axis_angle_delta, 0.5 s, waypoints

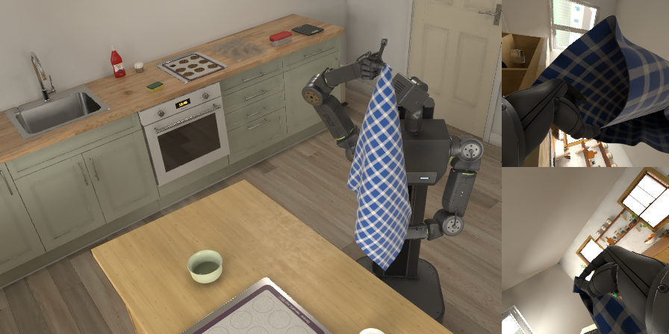R 412 -154 1627, 82 55 17, 49 -82 29, 0, tips 13 33 103, 14 46 104, 5 38 53, -8 36 47, -18 35 43. L 421 -134 998, 45 -46 77, -72 -70 0, 29, tips 13 -11 104, 13 -68 105, 5 -37 63, -8 -34 56, -18 -33 50. Camera 1780 -265 2217, -81 -19 -56, -16 98 -10

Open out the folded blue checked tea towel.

right position: -0.1 0.0 0.0; thumb: 0.1 0.9 -0.3; index: 0.1 -0.8 -0.3; middle: 0.0 0.0 0.0; ring: 0.0 0.0 0.0; little: 0.0 0.0 0.0
left position: 0.2 -0.1 0.3; rotation: -0.06 0.15 0.99 0.7; gripper: 2.9; thumb: 0.0 0.0 0.0; index: 0.0 0.0 0.0; middle: 0.0 0.0 -0.1; ring: 0.0 0.0 0.0; little: 0.0 -0.1 -0.1
